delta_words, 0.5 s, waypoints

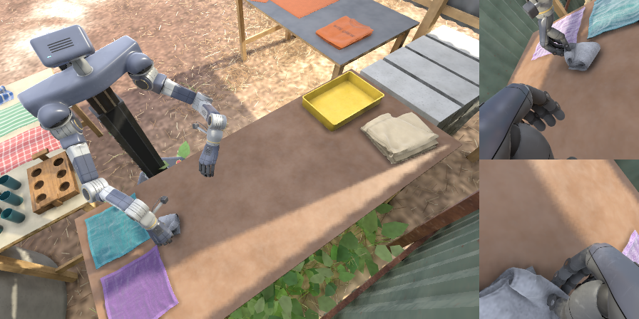R -435 1105 326, -22 95 22, 67 31 -68, 3, tips 17 42 122, 22 60 126, 4 60 125, -13 57 122, -28 59 109. L -241 1005 601, -4 100 -8, 41 9 91, 49, tips 15 -15 124, 21 -79 125, 4 -79 126, -13 -79 122, -28 -81 109. Base. Camera 1959, -8 84 54, 100 9 0

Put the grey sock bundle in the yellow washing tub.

R right 3 down 3 near 13 open 26t498483502i499509500m500509500r500512500l501513500 L open 1t500500500i500500500m500500500r500500500l500500500
